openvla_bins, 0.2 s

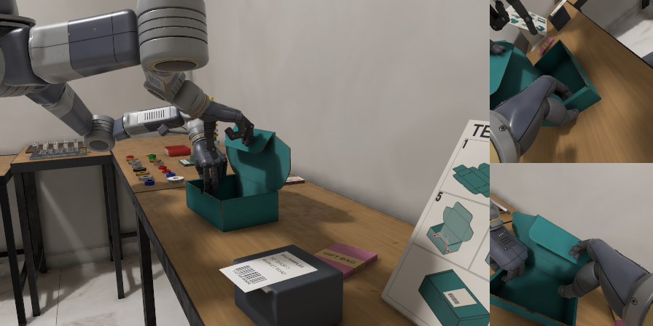R -35 -38 1004, 20 87 46, 84 -39 38, 72, tips 15 3 124, 24 91 125, 7 89 125, -10 40 66, -21 39 59. L -102 77 1150, 5 98 19, -45 -15 88, 4, tips 14 -34 124, 22 -53 123, 6 -53 123, -10 -44 55, -22 -42 51. Base. Camera 1095, -3 -98 -20

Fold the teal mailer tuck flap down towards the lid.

128 129 128 128 128 128 194 128 128 128 128 128 128 127 129 128 128 128 128 128 128 128 128 128 128 128 128 128 0 128 130 130 128 128 128 128 128 128 128 128 128 128 128 128 128 128 128
